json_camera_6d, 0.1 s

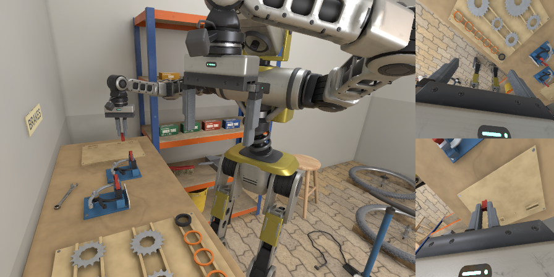R -364 -24 956, -4 94 34, -99 2 -17, 12. L 15 -15 385, -4 94 34, -81 -23 54, 110. Base. Camera 1283, 4 -94 -34
{"right": {"position": [-0.364, -0.024, 0.956], "rotation": [0.162, 0.344, -0.925, -0.986, 0.020, -0.166], "gripper": 0.012}, "left": {"position": [0.015, -0.015, 0.385], "rotation": [-0.586, 0.254, -0.769, -0.809, -0.228, 0.541], "gripper": 0.110}, "base": [0.000, 0.000, 0.000]}

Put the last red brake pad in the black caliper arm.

{"right": {"position": [-0.345, -0.017, 0.922], "rotation": [0.516, 0.305, -0.801, -0.856, 0.143, -0.497], "gripper": 0.009}, "left": {"position": [0.016, -0.015, 0.385], "rotation": [-0.586, 0.254, -0.769, -0.809, -0.229, 0.541], "gripper": 0.110}, "base": [0.000, 0.000, 0.000]}
